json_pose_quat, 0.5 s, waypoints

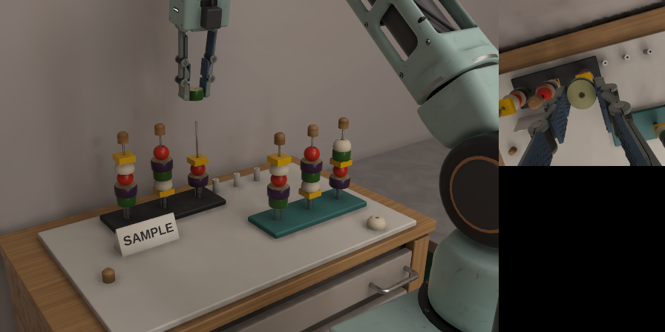R 704 -2 257, 17 1 -98, 6 -100 0, 33. Base. Camera -242 476 517, 78 -50 -37, -54 -84 0
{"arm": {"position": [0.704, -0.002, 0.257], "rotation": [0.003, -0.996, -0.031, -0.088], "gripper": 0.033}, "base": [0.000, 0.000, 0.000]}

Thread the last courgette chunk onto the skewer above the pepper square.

{"arm": {"position": [0.696, 0.001, 0.230], "rotation": [-0.001, -0.995, -0.022, -0.092], "gripper": 0.030}, "base": [0.001, 0.001, 0.000]}
